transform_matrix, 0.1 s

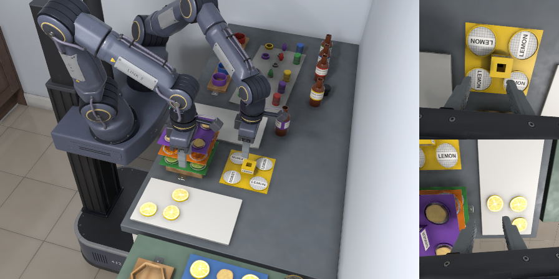R 361 -303 1015, 0 0 -100, 6 -100 0, 40. L 505 -135 933, 0 0 -100, 0 -100 0, 54. Camera 642 -1069 1876, -19 69 -70, 96 28 2
right matrix: 0.998 0.064 -0.002 0.361 0.064 -0.998 0.003 -0.303 -0.001 -0.003 -1.000 1.015; gripper: 0.040
left matrix: 1.000 0.001 -0.003 0.505 0.001 -1.000 -0.001 -0.135 -0.003 0.001 -1.000 0.933; gripper: 0.054

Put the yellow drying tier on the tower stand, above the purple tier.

right matrix: 0.976 0.219 -0.003 0.358 0.219 -0.976 0.004 -0.317 -0.002 -0.005 -1.000 1.002; gripper: 0.056
left matrix: 1.000 0.001 0.002 0.518 0.001 -1.000 -0.006 -0.155 0.002 0.006 -1.000 0.921
